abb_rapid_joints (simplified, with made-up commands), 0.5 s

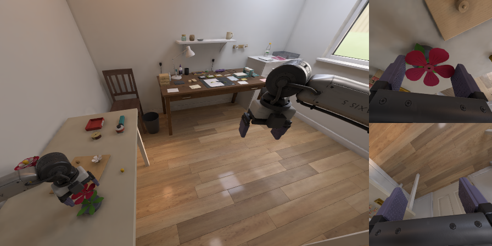R joints 119 36 -103 87 -67 96 -131, 555 -207 339, 0 0 -100, 0 -100 0, 94. L joints 100 79 -112 111 -88 78 -89, 420 440 76, -4 -6 -100, 86 -51 0, 83. Torso joints 374. Base. Camera 245 8 614, 77 7 -63, 9 -100 0
T_ROB_R: MoveAbsJ [119.3,36.4,-102.7,86.8,-67.0,96.5,-130.9], v10, fine, tool0;
T_ROB_R: g_MoveTo 94.0;
T_ROB_L: MoveAbsJ [99.6,78.7,-111.6,111.5,-88.4,78.1,-88.6], v10, fine, tool0;
T_ROB_L: g_MoveTo 83.3;
Set_torso [374.3];
Set_base [0.0,0.0,0.0];

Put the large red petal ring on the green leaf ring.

T_ROB_L: MoveAbsJ [98.3,79.9,-112.4,119.1,-95.5,77.1,-76.7], v80, fine, tool0;
T_ROB_L: g_MoveTo 81.8;
Set_base [0.0,-0.1,0.0];
